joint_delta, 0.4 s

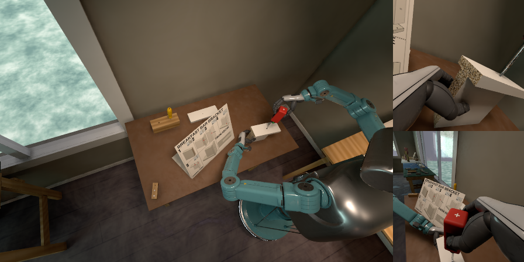R joints 93 22 -71 90 -83 59 -145, 486 67 1099, -38 43 -82, 74 68 1, 35, tips 15 22 124, 20 72 126, 5 73 126. L joints 50 54 -83 92 31 18 103, 489 131 838, -3 -95 -31, -100 3 -1, 25, tips 15 -27 124, 19 -67 125, 5 -68 126. Torso joints 285. Base. Camera 139 734 1910, 41 -20 -89, -31 -95 7

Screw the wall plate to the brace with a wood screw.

R494503491507486495511485t504542482i500470490m500483494 L500502499503501496501485t508459480i501528489m499516493
